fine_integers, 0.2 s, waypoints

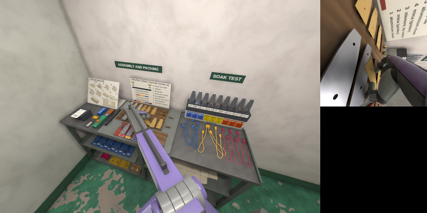R 676 -290 828, -64 5 -77, -7 -100 -1, 13, tips 17 25 104, 17 71 105, 6 34 82, -8 30 74, -18 32 66. Base. Camera 21 113 1618, 59 -52 -62, -66 -75 0
67596,-28961,82793,-29174,925,10626,1293,1694,2480,10371,1709,7137,10482,627,3410,8151,-824,3041,7366,-1758,3168,6585,0,0,0

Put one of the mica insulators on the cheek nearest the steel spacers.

68198,-28991,82889,-29170,918,10622,1173,1701,2529,10401,1689,7070,10444,620,3410,8141,-834,3035,7289,-1693,3185,6609,2,-3,-2
